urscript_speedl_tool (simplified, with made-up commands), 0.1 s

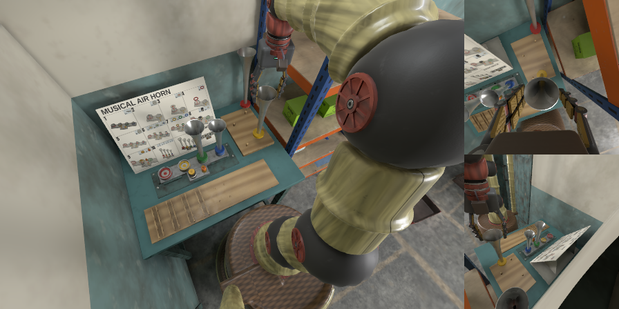R 121 469 525, 0 100 1, 99 0 12, 74. Camera 779, 0 86 51, 100 0 0

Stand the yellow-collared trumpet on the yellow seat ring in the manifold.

speedl(in_tool([-0.116, -0.031, -0.069, 0.01, -0.01, -0.80]), a=5)
rq_move(123)
